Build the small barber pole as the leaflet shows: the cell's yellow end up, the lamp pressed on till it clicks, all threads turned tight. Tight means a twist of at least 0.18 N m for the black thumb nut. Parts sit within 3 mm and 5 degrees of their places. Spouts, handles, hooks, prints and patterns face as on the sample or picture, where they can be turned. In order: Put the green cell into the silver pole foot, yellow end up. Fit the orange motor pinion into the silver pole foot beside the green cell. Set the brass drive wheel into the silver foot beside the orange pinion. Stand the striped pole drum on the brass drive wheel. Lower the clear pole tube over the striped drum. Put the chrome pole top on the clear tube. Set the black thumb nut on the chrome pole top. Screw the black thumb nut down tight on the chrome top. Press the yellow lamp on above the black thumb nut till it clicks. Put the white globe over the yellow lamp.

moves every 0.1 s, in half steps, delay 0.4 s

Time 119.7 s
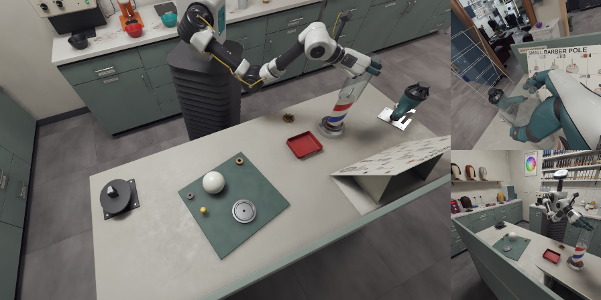C556 R623620421570551550559500419071t515506624i524591625m506592625r490543556l478542551e527653450

R499574504
R499574504
R499566502
R499552502
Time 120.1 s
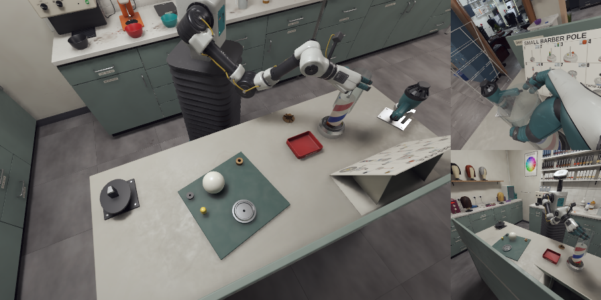C556 R623636421570551550559500419071t515506624i524591625m506592625r490543556l478542551e520662452

R497530501
R497510503
hold
Rt503519499
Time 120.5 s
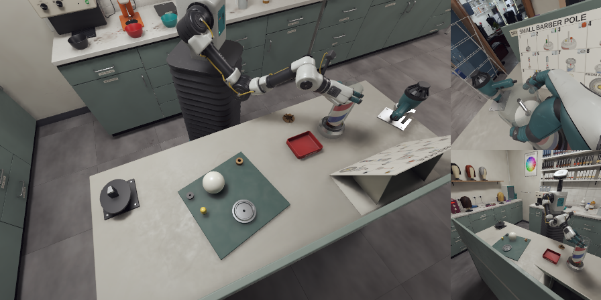C556 R623652421570551551559500419071t515506624i524591625m506592625r490543556l478542551e515668454

hold
hold
hold
R499494504
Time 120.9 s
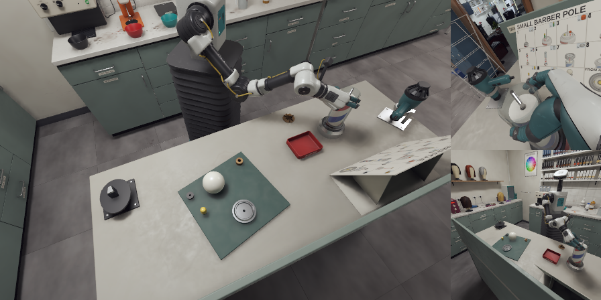C556 R623656421570551551559500419071t515506624i524591625m506592625r490543556l478542551e513670454

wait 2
R499494502
Rt500519499
hold
R499498504497500501500
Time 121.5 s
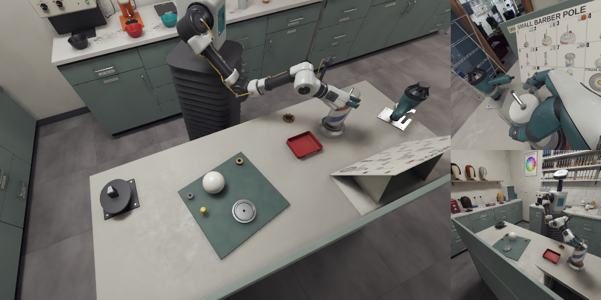C556 R623656421570551550559500419071t516505625i524591625m506592625r490543556l478542551e513670454

R497502501495500502500
R497506501
R499508502
R499508504498500499500
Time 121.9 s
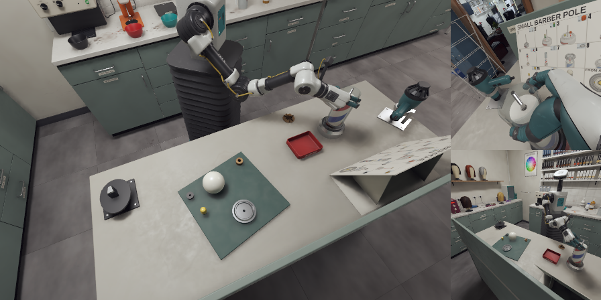C556 R623656421570551550559500419071t515506624i524591625m506592625r490543556l478542551e513669454

R499506504
R497506503
R499506502
R499504502
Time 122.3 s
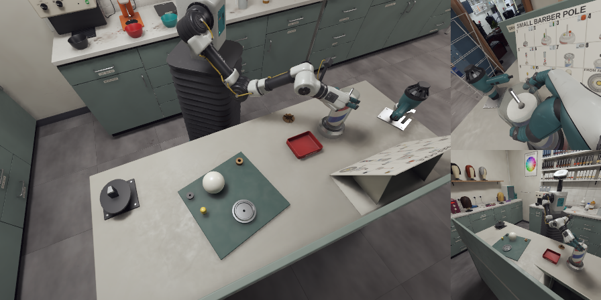C556 R623658421569553549559499419071t515506624i524591625m506592625r490543556l478542551e513670455

hold
R499502504
R499496504
hold
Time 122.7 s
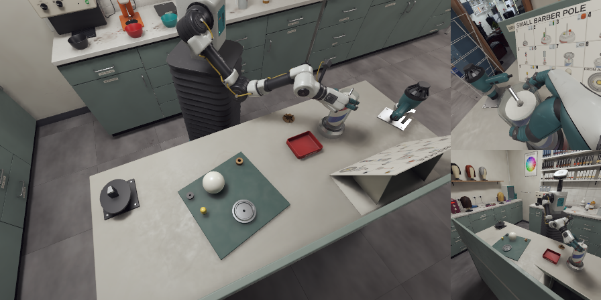C556 R623660421569553549559498419071t516506625i524591625m507592625r490543556l478542551e512670455

hold
hold
hold
hold
Rt499513500i500493501m500494500
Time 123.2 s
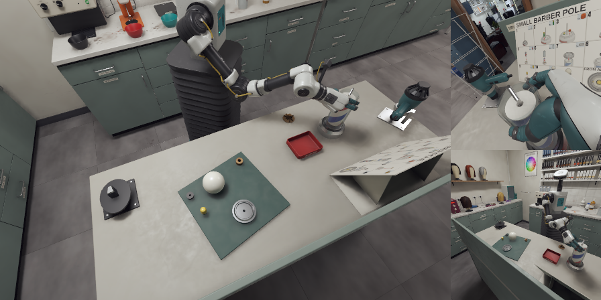C556 R623660421569553549559498419071t516505625i524591625m507592625r490543556l478542551e512670455

Rt500504500i500498500m500498500
R499496504t500499500i500501500m500501500
Rt500497500i500503500m500503500
Rt500494500i500505500m500505500
Rt499491500i500507500m500507500r500499502l500500503
Rt499494500i500503500m500503500r500498506l501498505
Rr500499504l501497506
Rt500498500i500501500m500501500r500498506l500499503
Rl500500502
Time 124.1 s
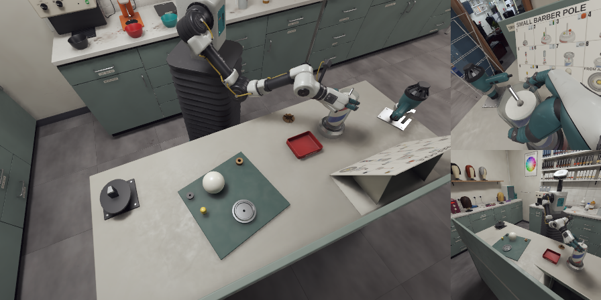C556 R623660421569553549559498419079t516501625i524595625m507595626r490543556l478542551e512670455

Rl500500502
Rr500500502l501499502
Rl501500501
Rl501500501
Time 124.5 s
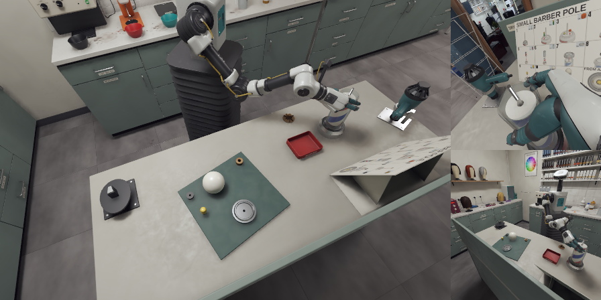C556 R623660421569553549559498419089t515495624i524599625m507599626r490541562l478540557e512670455

Rr500500501
hold
R487482495
R470464483t500499500i500501500m500502500
R448446466499502502500t500496499i500504499m500505500
R431440451497504503500
R413450434494512511500
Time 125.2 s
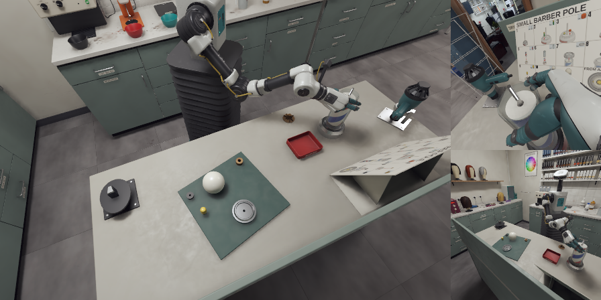C556 R623659421569553549559498419092t515493624i524600625m507600626r490540566l479539560e512670455

R401472421489520517500
R395490408487528523500
R395504402487530525500
R400514402488532527500
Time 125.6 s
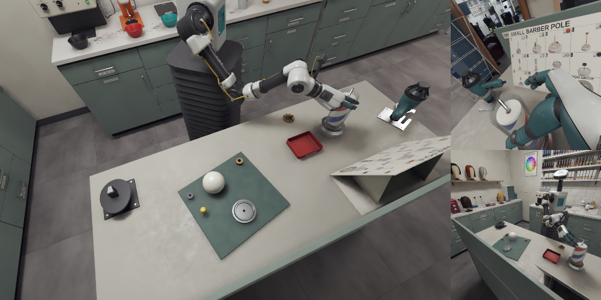C556 R612650413569555547557498418096t515490624i524604625m507604626r490540566l479539560e508670447

R400522400487534529500
R404526401489534530500
R405526404492532529500
R403528403495532530500
